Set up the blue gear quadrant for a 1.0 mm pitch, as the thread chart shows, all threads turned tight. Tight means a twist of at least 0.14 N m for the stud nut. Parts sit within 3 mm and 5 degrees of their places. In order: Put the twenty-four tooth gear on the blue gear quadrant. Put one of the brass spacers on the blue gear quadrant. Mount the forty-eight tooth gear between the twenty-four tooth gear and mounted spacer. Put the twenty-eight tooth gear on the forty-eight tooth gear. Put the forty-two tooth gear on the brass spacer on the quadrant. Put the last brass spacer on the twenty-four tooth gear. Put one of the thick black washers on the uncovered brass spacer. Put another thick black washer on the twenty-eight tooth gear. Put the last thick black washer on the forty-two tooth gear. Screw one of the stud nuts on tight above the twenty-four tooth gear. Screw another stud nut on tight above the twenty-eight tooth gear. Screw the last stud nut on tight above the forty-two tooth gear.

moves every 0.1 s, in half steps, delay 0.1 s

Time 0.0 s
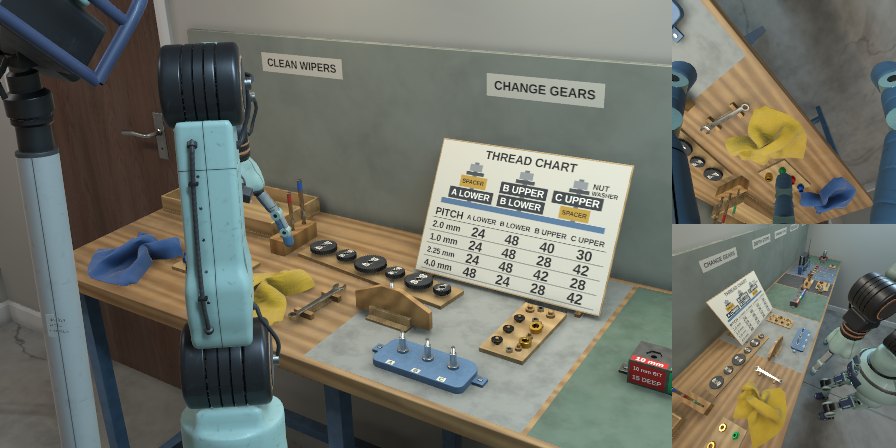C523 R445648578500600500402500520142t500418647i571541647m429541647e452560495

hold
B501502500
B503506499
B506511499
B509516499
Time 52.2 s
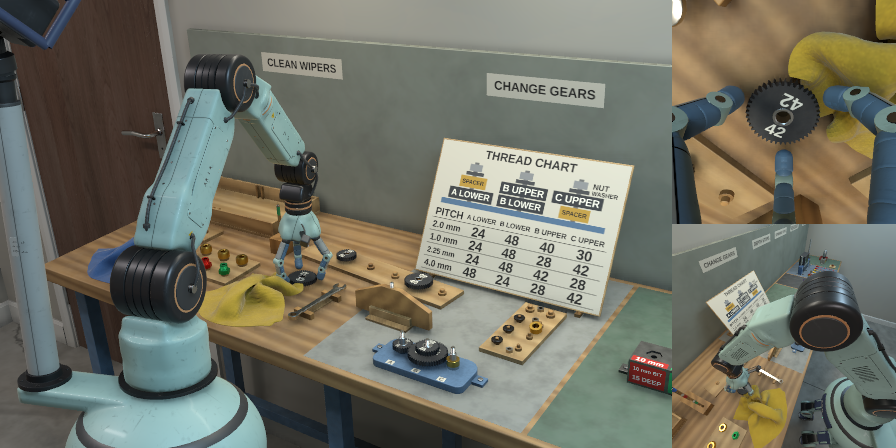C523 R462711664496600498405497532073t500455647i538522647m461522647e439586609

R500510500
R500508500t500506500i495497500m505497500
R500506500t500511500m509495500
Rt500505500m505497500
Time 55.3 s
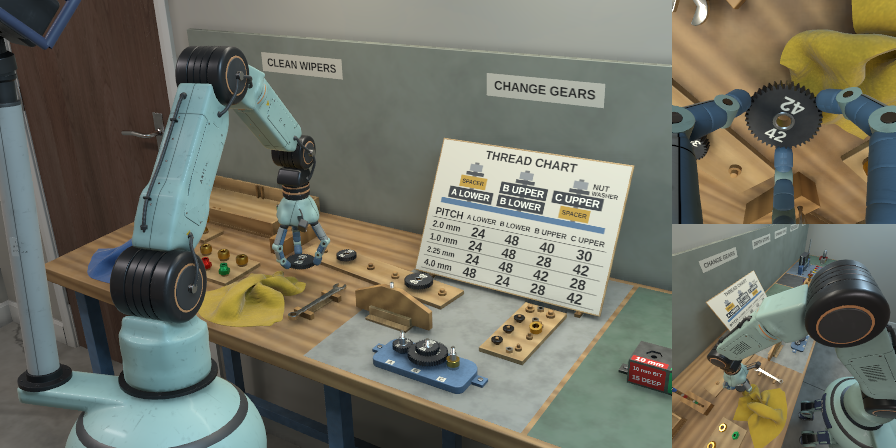C523 R462699663497600499405498532061t500461647i533519646m467519647e436581603

R508444489500494500500
R516438481
R525444468500498500500
R531456457
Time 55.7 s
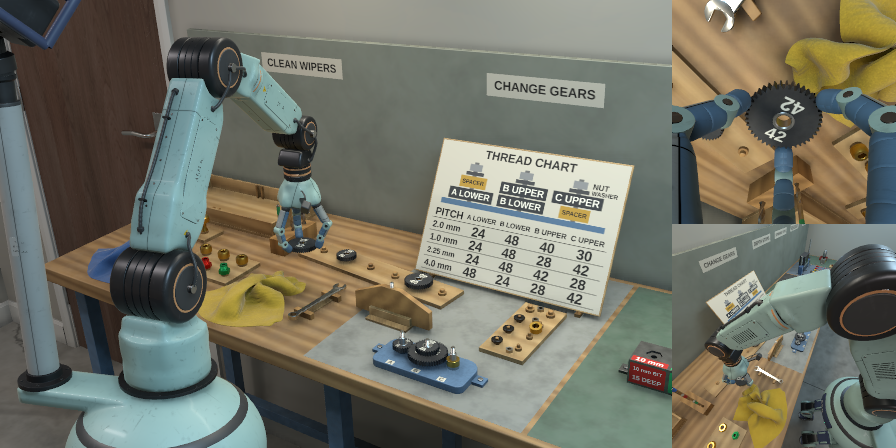C523 R465687659497600499404498529061t500461647i533519646m467519647e435575595

R541468445
R549478436500504500500
R558488422500506500500
R566494411498506498500
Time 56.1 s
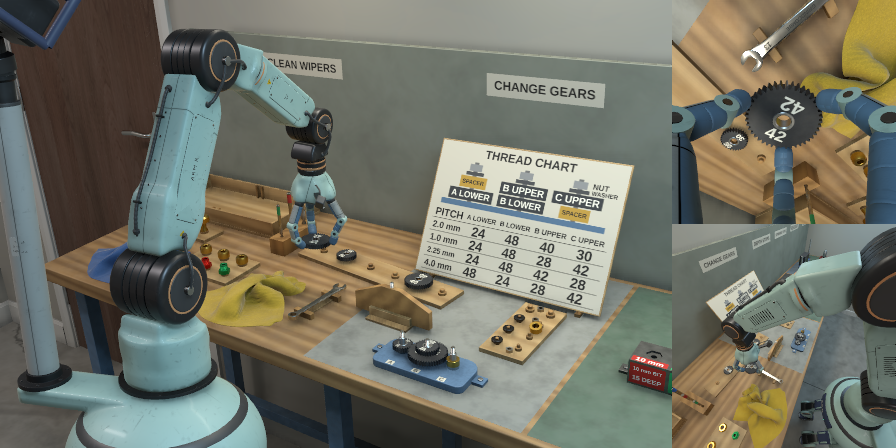C523 R476682645497600500405497531061t500461647i533519646m467519647e436570586

R571498406498506498500
R574500402498508498500
R577500401500508498500
R577500399500508500500
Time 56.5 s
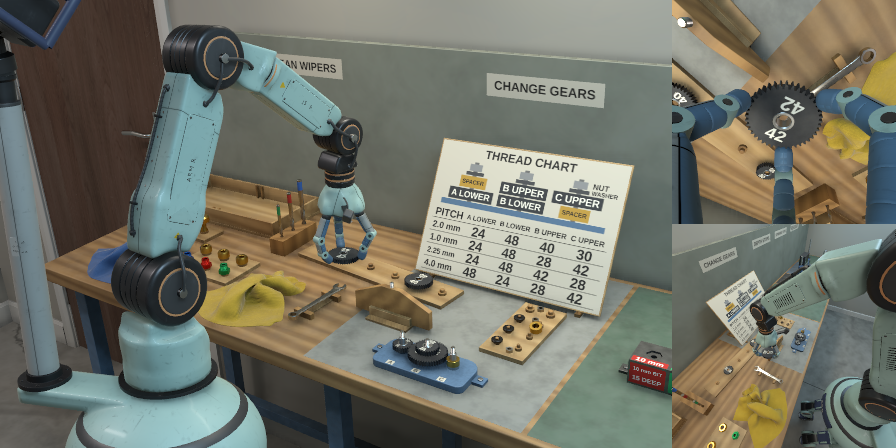C523 R492682624498600501407498537061t500461647i533519646m467519647e439568578

R577498399498508500500
R575498401498508498500
R574500402498510498500
R575500401498510498500
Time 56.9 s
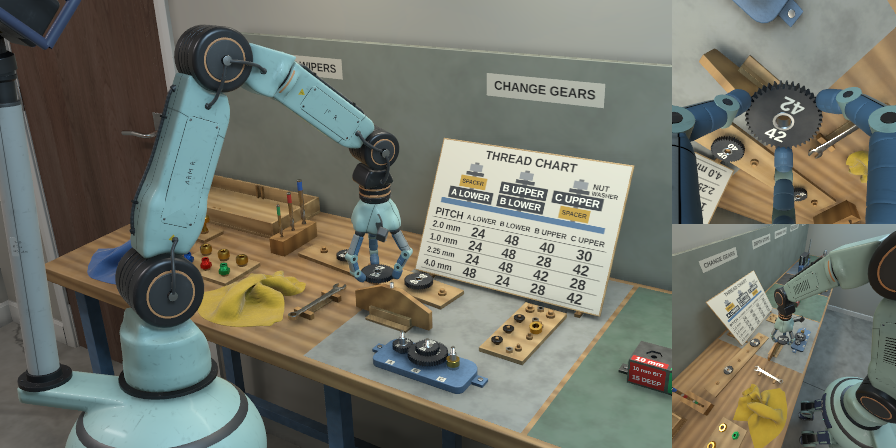C523 R508682601498600501410498543061t500461647i533519646m467519647e445568572

R577500401498508498500
R577500401498508498500
R576504403498508498500
R573508408498508498500
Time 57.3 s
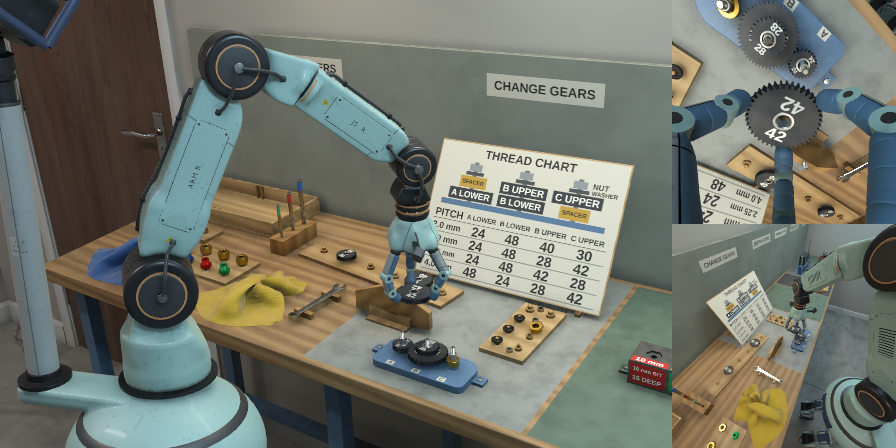C523 R524683579499600501412499548061t500461647i533519646m467519647e454571567

R560514424498508500500
R546518442498506500500
R530518461
R517514477
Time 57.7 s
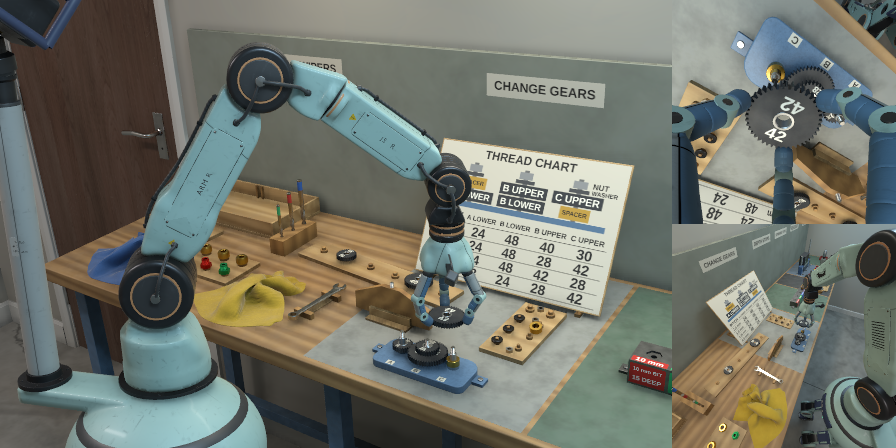C523 R535686565499600500415499552061t500461647i533519646m467519647e463575562

R508506491
hold
hold
hold
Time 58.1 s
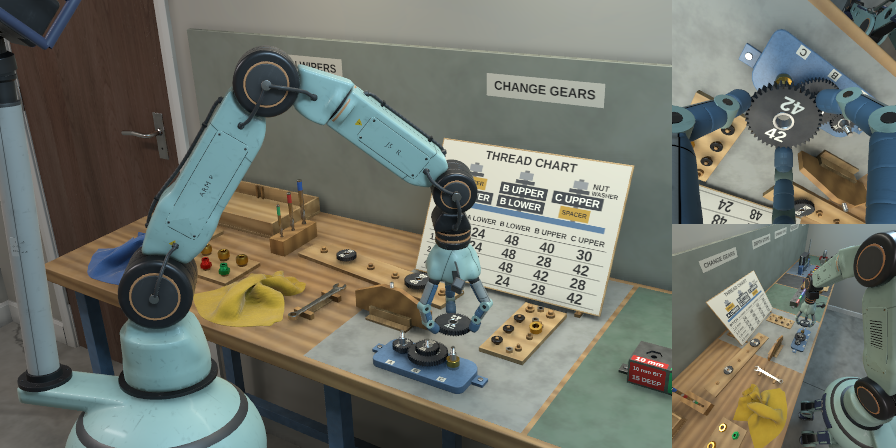C523 R536687564500600500414500552061t500461647i533519646m467519647e464575562

R500510500
R500522500
R500536500
R498546500
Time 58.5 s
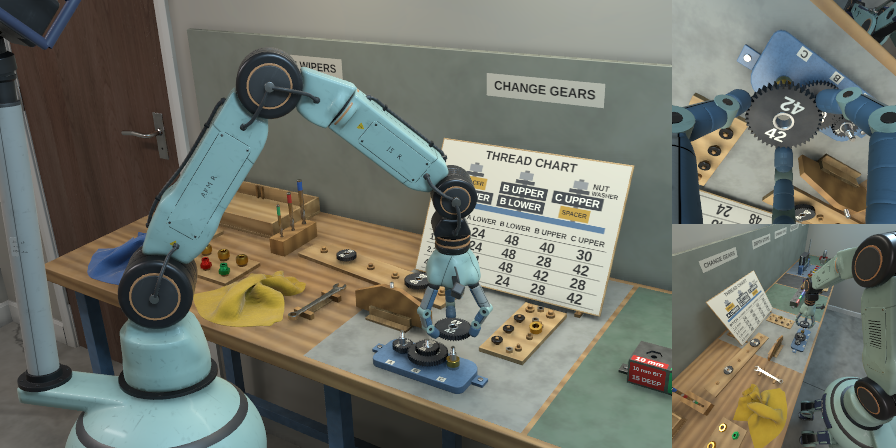C523 R536692564500600500414500552061t500461647i533519646m467519647e467577562

R500542500
R500532500
R498526500
R498524500
